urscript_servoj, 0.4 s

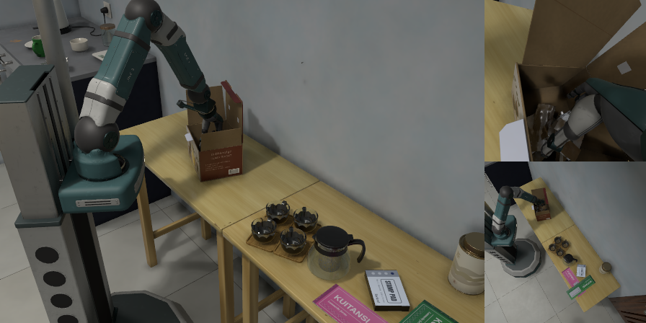R joints -50 33 119 3 0, 359 386 91, -12 -15 -98, 62 76 -20, 72, tips 15 -12 123, 15 105 124, 6 44 78. Torso joints 612. Base. Camera 372 -1094 923, 6 85 -53, 100 -7 -1
servoj([-0.8810, 0.5714, 2.0703, 0.0538, -0.0033])
rq_move(64)
set_thumb([0.015, -0.012, 0.123])
set_index([0.015, 0.105, 0.124])
set_middle([0.006, 0.044, 0.078])
set_torso([0.612])
set_base([0.000, 0.000, 0.0000])

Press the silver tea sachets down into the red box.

servoj([-0.8805, 0.4958, 2.0731, 0.1265, -0.0037])
rq_move(120)
set_thumb([0.015, 0.001, 0.125])
set_index([0.015, 0.088, 0.122])
set_middle([0.006, 0.043, 0.074])
set_base([0.000, 0.000, -0.0001])
